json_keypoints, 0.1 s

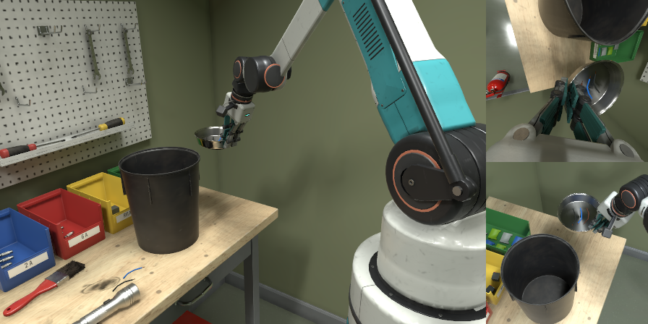R 248 -719 295, 21 -37 -91, 44 -79 42, 7. Camera 392 427 658, -15 -92 -35, -98 17 -3
{"arm": {"points": [223.1, -674.5, 403.9, 241.8, -708.0, 289.4, 253.8, -729.5, 300.9]}}

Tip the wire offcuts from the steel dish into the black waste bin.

{"arm": {"points": [247.9, -659.8, 445.1, 268.2, -693.6, 331.3, 277.6, -709.3, 339.5]}}
